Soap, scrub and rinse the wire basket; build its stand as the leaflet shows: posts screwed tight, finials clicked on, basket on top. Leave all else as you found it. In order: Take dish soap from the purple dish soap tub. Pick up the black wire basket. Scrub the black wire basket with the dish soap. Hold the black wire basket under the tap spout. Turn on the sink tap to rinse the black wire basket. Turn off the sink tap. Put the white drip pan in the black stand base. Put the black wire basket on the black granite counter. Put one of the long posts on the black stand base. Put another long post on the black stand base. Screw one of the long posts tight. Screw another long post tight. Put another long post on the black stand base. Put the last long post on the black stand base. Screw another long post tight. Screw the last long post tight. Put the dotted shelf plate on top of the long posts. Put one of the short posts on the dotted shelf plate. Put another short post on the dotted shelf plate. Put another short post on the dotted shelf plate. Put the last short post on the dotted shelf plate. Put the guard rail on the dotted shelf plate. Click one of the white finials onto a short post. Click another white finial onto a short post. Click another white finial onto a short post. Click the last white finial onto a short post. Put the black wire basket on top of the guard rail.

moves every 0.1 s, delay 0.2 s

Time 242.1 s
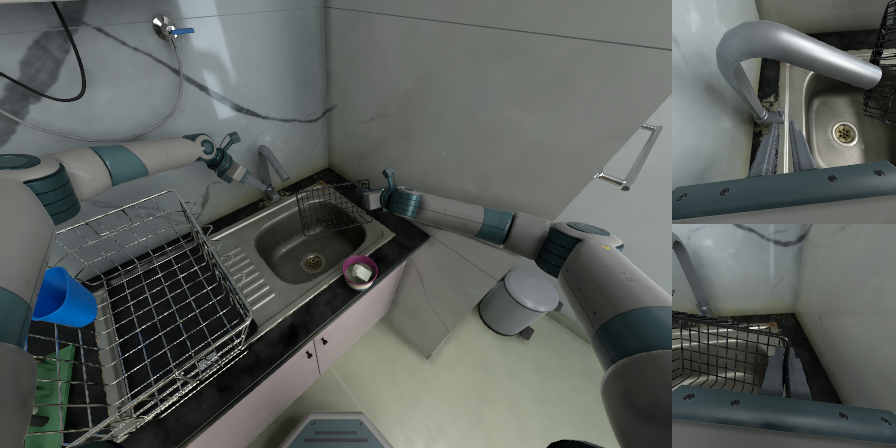C546 R520638424461551577591508541005e610586319 L428635425537582543575501434018e373556319 E500546

R488498484476501494500 L489474451
R484497484476501494500 L492479461
R482497484476501494500 L495487476
R481496483476501494500 L498493488
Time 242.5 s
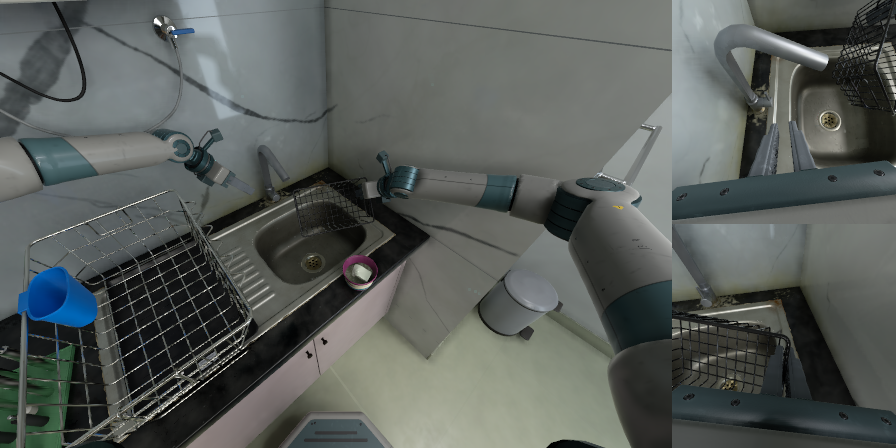C546 R517639419466572561592511537005e605568327 L424627408536583542575501434018e360547307 E500546

R481496483477501494500
R482496482477500494500 L501499498499500501500
R482496482477501494500
R482495482478501495500
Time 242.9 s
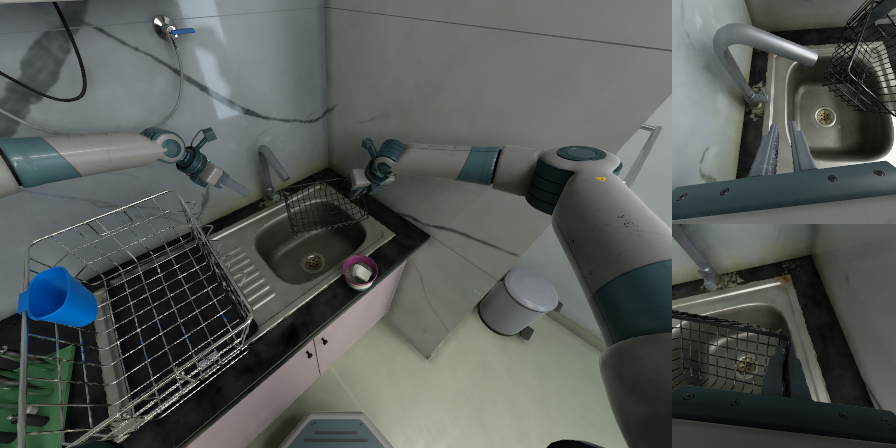C546 R511638414473587540593513533005e593560333 L423625406537583541575500433018e359546305 E500546

R484495484481501496500e455495513
R488494485485500496500 L502497497499500500500
R498488481490499497500 L504493489497497501500
R508479474494497497500 L507488480494494503500e504482502
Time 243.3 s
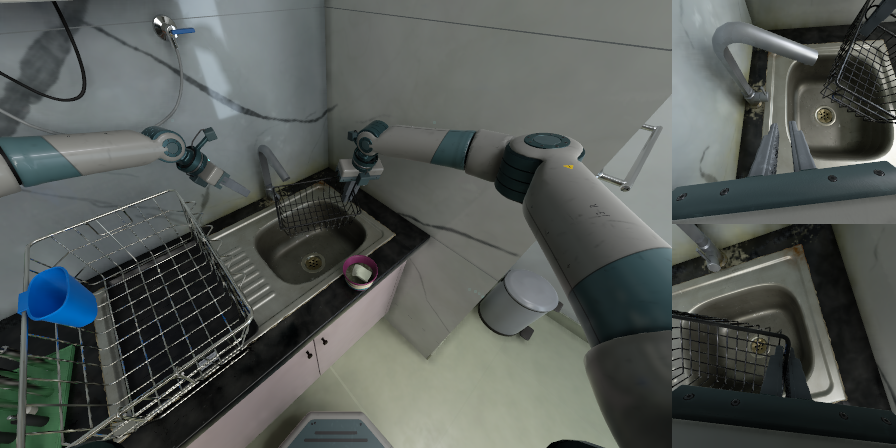C546 R505637409479596520594515530005e580557337 L423625405536584541575500434018e359545305 E500546

R517468465496495497500 L510482468490490505500e505472501
R522460457497493496500 L512479460487487507500
R524457452497492495500 L512477456485485507500
R524456451496492495500 L511477454485485508500
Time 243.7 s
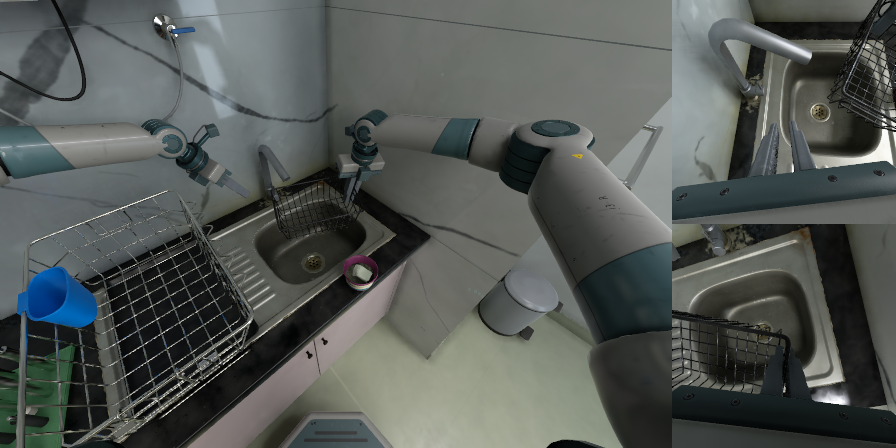C546 R509629400483598513593512533005e585550335 L426621397529589536581498441018e360538305 E500546

R524456451496492495500e527469488 L511477454484484507500e513470505
R525456451495492495500e526468487 L511476454484484508500e516469506
R525455450496492495500 L512476453484484508500e518469507
R526455450496492495500 L513475453484485508500e519472508
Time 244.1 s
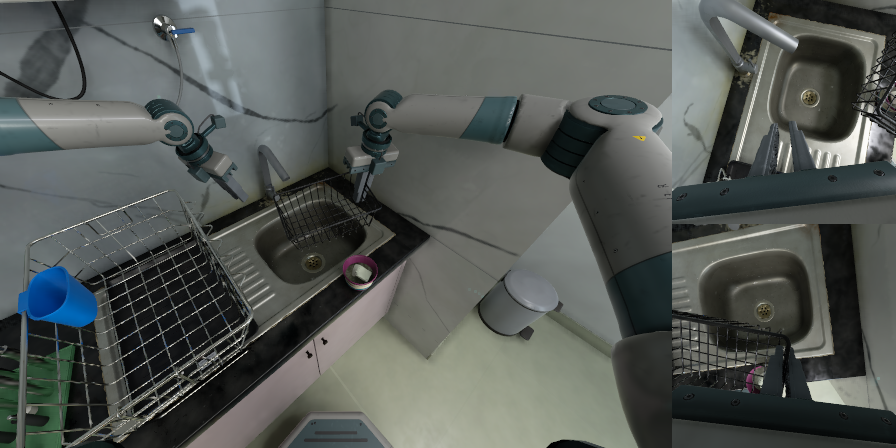C546 R516615384488599509591507542005e596539331 L429614383516596525590496457018e362528305 E500546

R526455450496492495500 L513475453484485507500e520473508
R525456451496493495500 L513476454485486507500
R524456451495493495500 L511479460487488506500
R523457453496493495500 L509484468489490505500
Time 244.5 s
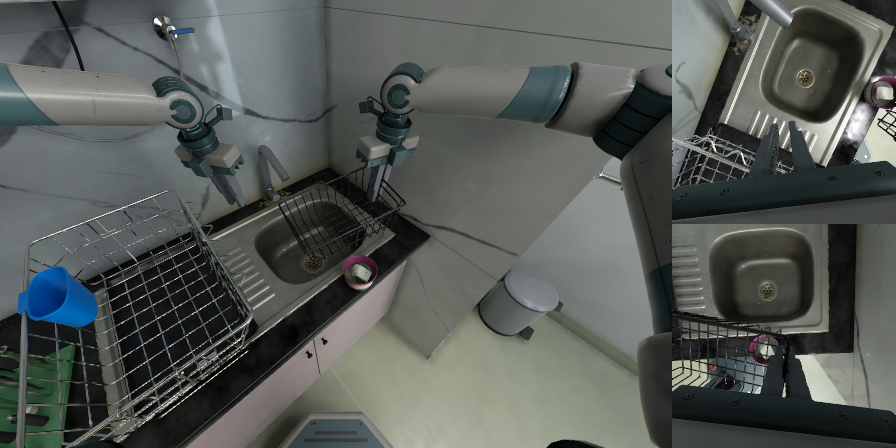C546 R524601369493600505587503550005e604529325 L432606368505599510596498474018e367518306 E500546

R520463459496493495500 L506490480
R516471468497495496500
R510482480 L501497496498499500500
hold
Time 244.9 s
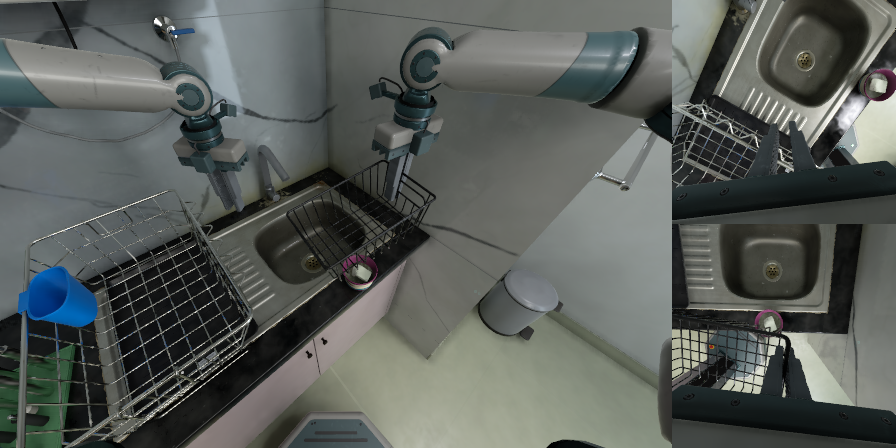C546 R531588355499600501583500556005e610522320 L435602361500600501598500482018e370514307 E500546

L500499499
R500498498
hold
hold
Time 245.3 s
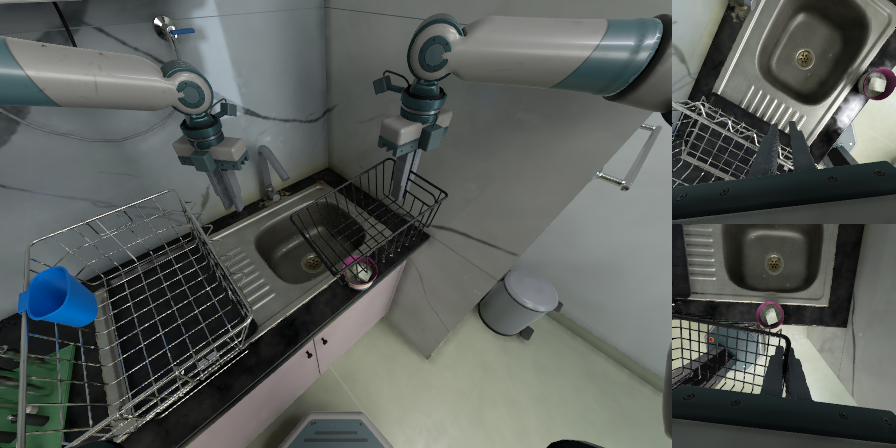C546 R532586353500600500582500557005e611521319 L435602360500600500598500483018e371514307 E500546

hold
hold
R500499498 L499500498
hold
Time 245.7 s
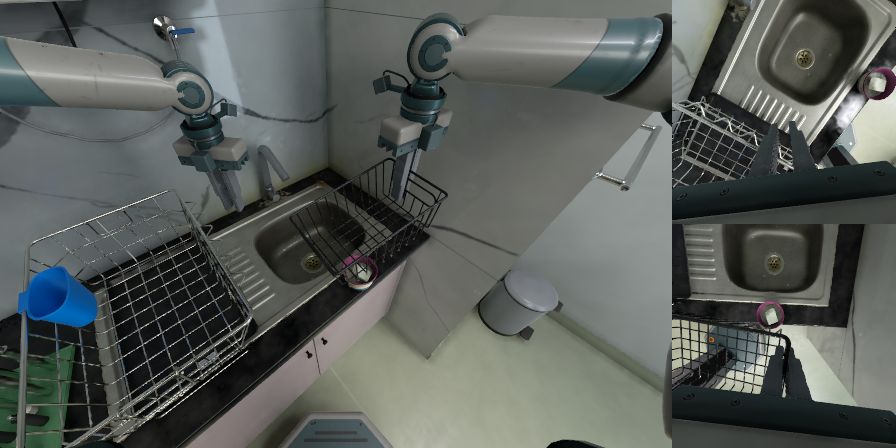C546 R532586353500600501582500557005e610521319 L435602360500600500598500483018e370514307 E500546

hold
R500499498
hold
hold
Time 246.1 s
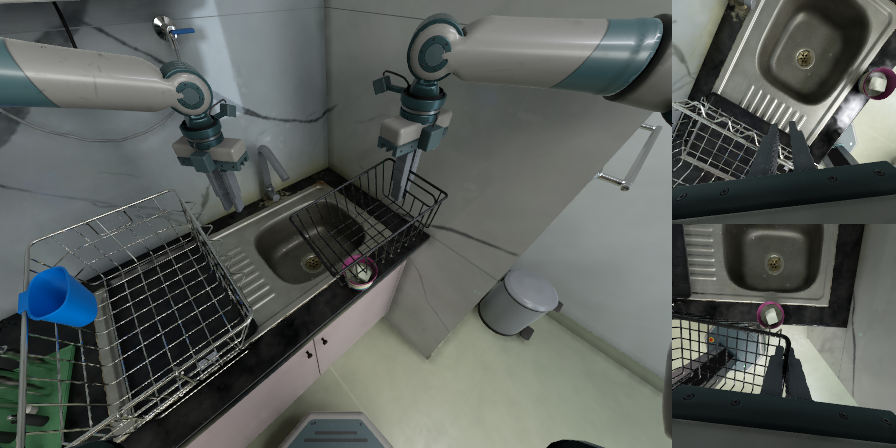C546 R532586353500600501582500557005e610521319 L434602360500600500598500483018e370514307 E500546

B498503505
B491513518
B480526536
L494498496 B472537550
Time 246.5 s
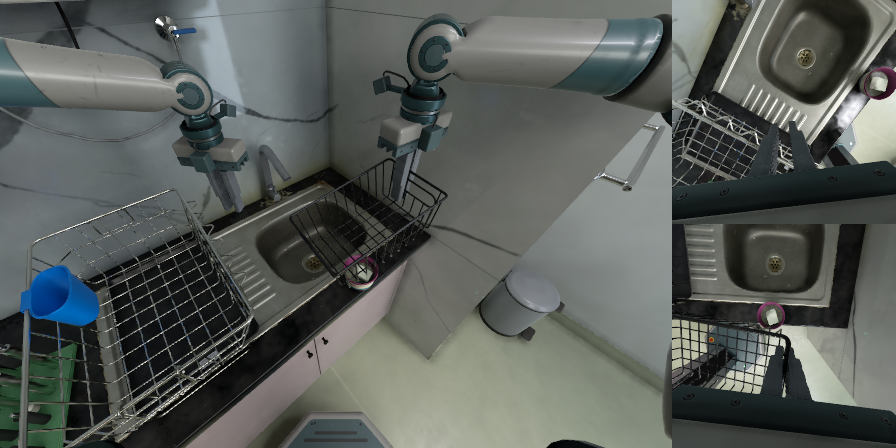C546 R531587352499600500582501557005e608521318 L434602360499600500598500483018e368514306 E500546

B467542558
B468541558
B473534549
B482523533
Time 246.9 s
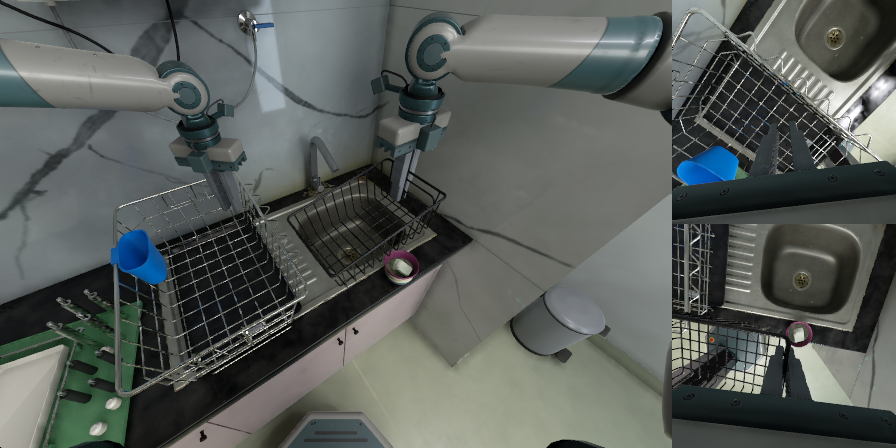C546 R532586352501600501582499557005e612520320 L434602360501600500599499483018e372514307 E500546

B492511516
B495510514
B491521528
R494498498499499500500 B484536545
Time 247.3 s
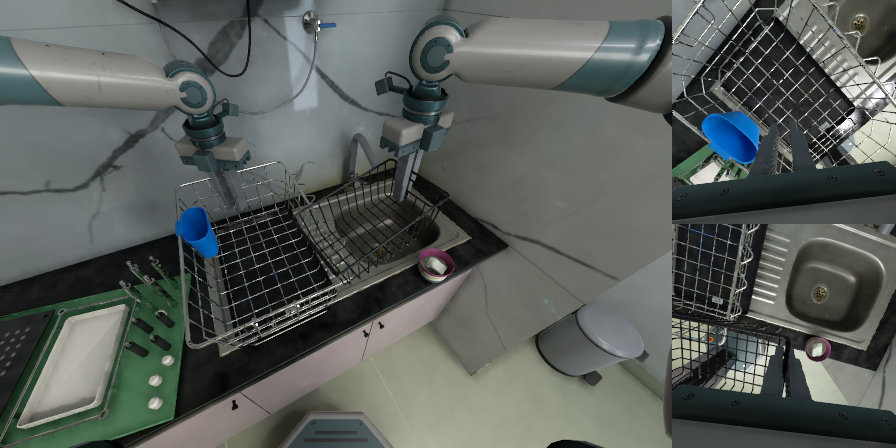C546 R533587353499600501582500557005e611521319 L436602361500600500598500483018e371514309 E500546

R483493492 B479547556
B478550558
B480545553
B485533540
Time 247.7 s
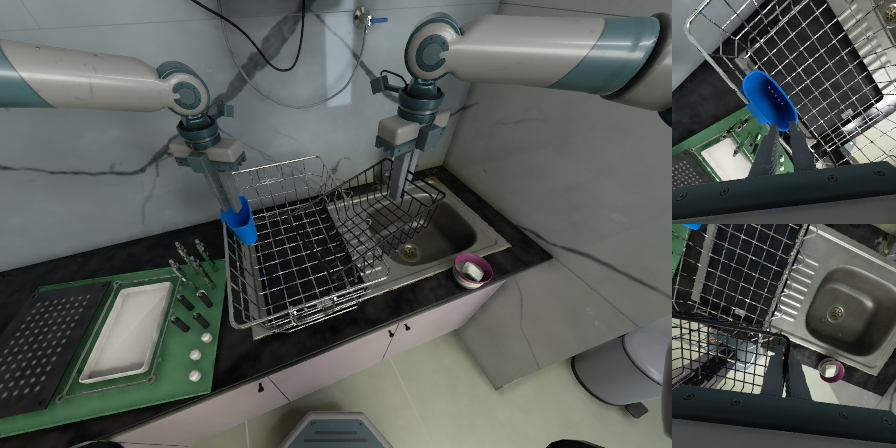C546 R531586352501600500582499558005e610520319 L433602359501600500599499483018e370514306 E500546

B492517521
B497509512
B497516521
B494533539
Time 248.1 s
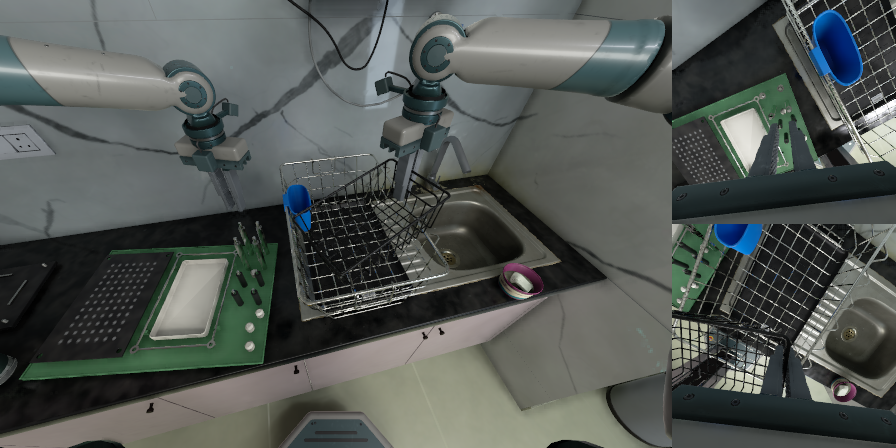C546 R534586353500600500582500557005e613521320 L436601361500600500598500483018e373514309 E500546

B491547553
B490553559
B490552556
B492542546
